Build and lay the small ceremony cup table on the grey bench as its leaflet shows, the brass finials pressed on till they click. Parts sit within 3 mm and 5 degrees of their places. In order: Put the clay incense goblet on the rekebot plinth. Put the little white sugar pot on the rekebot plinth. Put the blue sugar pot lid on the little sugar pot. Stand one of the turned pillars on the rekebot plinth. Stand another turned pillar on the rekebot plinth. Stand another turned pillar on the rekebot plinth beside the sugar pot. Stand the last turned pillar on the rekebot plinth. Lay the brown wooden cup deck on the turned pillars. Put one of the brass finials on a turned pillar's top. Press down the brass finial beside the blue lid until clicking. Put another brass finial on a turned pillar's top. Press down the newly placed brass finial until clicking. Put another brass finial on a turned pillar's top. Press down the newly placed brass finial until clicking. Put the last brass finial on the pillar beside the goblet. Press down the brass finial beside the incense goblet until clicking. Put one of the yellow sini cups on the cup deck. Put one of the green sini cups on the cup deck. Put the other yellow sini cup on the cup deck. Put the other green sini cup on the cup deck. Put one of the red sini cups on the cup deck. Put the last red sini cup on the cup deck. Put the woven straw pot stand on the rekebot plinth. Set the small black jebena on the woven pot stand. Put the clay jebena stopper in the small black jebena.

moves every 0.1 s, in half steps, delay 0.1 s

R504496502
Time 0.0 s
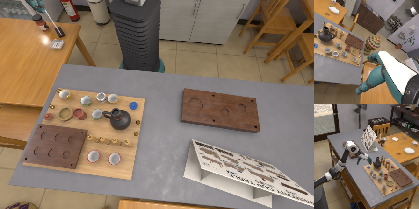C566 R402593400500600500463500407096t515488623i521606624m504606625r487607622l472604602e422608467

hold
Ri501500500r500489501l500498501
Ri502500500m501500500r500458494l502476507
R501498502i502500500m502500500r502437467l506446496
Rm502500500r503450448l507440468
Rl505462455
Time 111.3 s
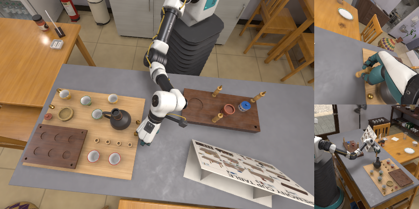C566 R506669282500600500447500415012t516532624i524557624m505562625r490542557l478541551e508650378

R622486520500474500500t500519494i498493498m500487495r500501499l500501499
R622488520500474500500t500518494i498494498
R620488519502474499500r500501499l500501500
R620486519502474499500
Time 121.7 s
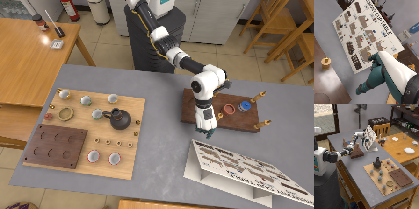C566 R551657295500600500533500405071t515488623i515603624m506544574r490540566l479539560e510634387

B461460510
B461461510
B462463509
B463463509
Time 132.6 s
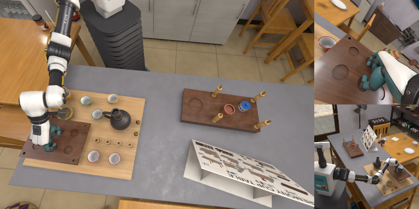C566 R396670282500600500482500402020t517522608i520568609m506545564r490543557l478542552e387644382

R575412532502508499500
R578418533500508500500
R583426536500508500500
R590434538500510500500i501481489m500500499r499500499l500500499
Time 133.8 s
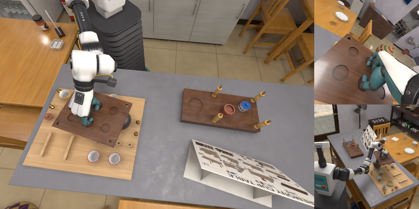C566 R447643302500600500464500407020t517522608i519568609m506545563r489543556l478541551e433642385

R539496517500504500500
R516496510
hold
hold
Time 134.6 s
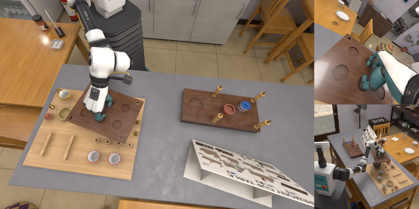C566 R455644305500600500462500408020t517522608i519568609m506545563r489543556l478541551e438642387

B512508510
B508505506
R501494502
B501501501
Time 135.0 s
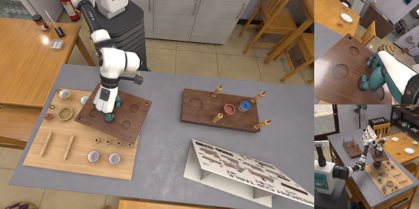C566 R465644304499600501463500407020t518522608i519568609m506545563r489543556l478541551e444642386

B501501502
B502502503
B504502503
B505503504
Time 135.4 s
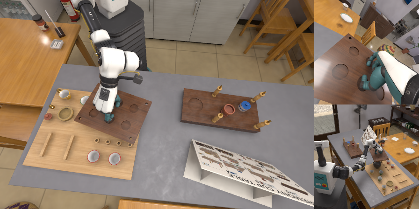C566 R464644304500600500464500407020t518522608i519568609m506545563r489543556l478541551e446641386

B506504505
B506504505
B507505506
B507505507
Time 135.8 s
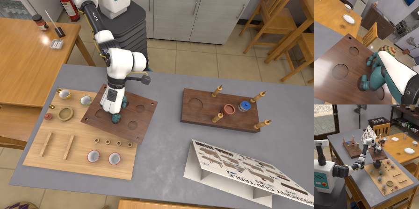C566 R471644304500600500465500406020t518522608i519568609m506545563r489543556l478541551e451642385

B508505507
B508505507
B509506507
B509506508
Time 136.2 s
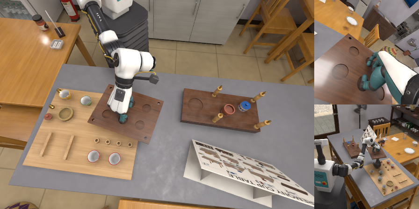C566 R478644304500600500467500406020t518522608i519568609m506545563r489543556l478541551e457641385

B509506508
B509506508
B509507508
B509507508
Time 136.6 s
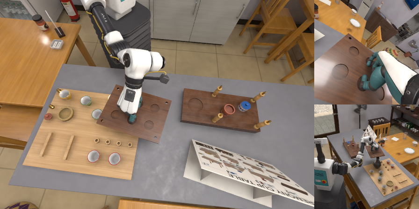C566 R488644304500600500470500405020t518522608i519568609m506545563r489543556l478541551e464642384

B509506507
B509506507
B509505507
B508505507
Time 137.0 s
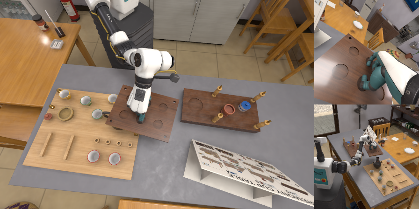C566 R496644304500600500471500404020t518522608i519568609m506545563r489543556l478541551e471642384

B507505507
B507505506
B506504505
B505504505
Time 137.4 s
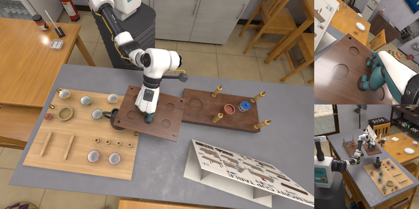C566 R503644304500600500473500404020t518522608i519568609m506545563r489543556l478541551e476642384

B505503504
B504503503
B503502503
B502501502
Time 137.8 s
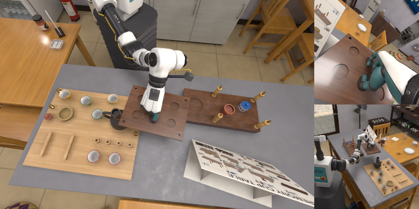C566 R507644305500600500474500403020t518522608i519568609m506545563r489543556l478541551e479642384

B502501501
hold
hold
B500500501
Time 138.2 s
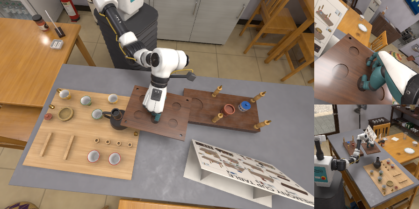C566 R508644305500600500475500403020t518522608i519568609m506545563r489543556l478541551e480642384

B501501502
B502501502
B503502502
B503502502
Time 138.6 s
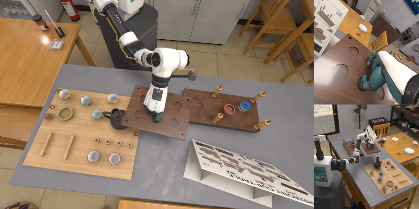C566 R510644305500600500475500403020t518522608i519568609m506545563r489543556l478541551e481641384

B503502503
B504502503
B504503504
B504503504
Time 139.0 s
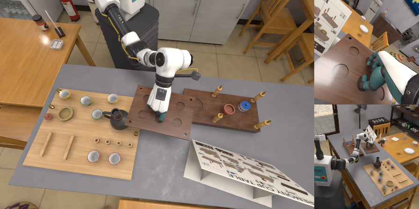C566 R513644305500600500476500403020t518522608i519568609m506545563r489543556l478541551e484641384

B504503504
B505503504
B505503504
B505503504
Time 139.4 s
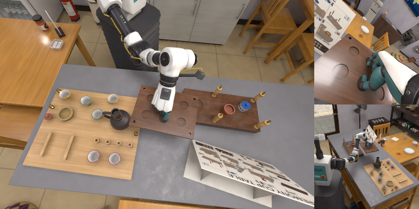C566 R517644306500600500477500403020t518522608i519568609m506545563r489543556l478541551e487642384

B504503503
B504503503
B504503503
B504502503
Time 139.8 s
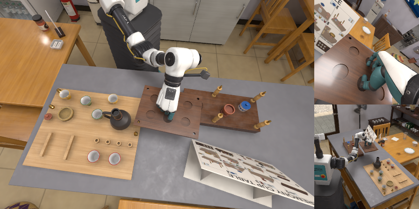C566 R521644306500600500478500402020t518522608i519568609m506545563r489543556l478541551e491642384

B503502503
B502502503
B502501502
hold
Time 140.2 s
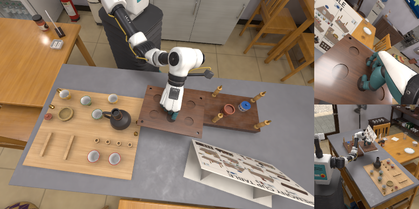C566 R524644306500600500479500402020t518522608i519568609m506545563r489543556l478541551e493642384

B501501500
B501501501
B505503504
B513506510
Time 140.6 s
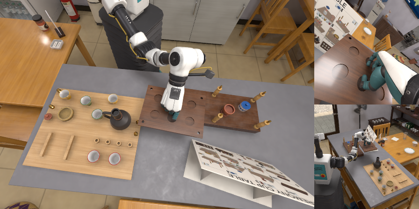C566 R525644307500600500479500402020t518522608i519568609m506545563r489543556l478541551e494642384

B523511517
B532515523
B538518528
B542520531
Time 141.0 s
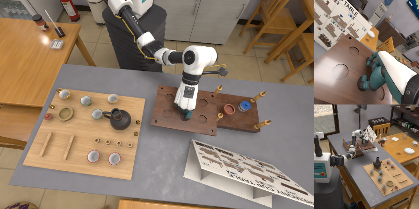C566 R545643308500600500484500401020t518522608i519568609m506545563r489543556l478541551e514641384

B542520531
B539519529
B534517526
B527513520
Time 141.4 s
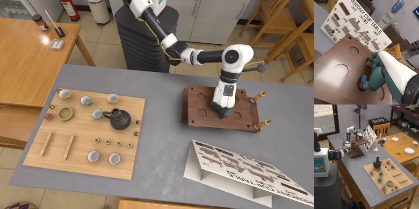C566 R581644312499600500493500400020t518522608i519568609m506545563r489543556l478541551e540642385

B518509514
B508504506
hold
hold
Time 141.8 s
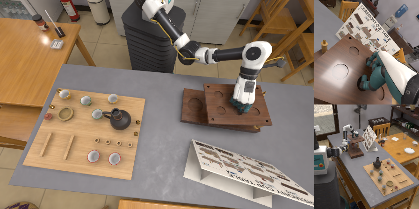C566 R593644315499600500496500400020t518522608i519568609m506545563r489543556l478541551e547642385

hold
hold
hold
hold
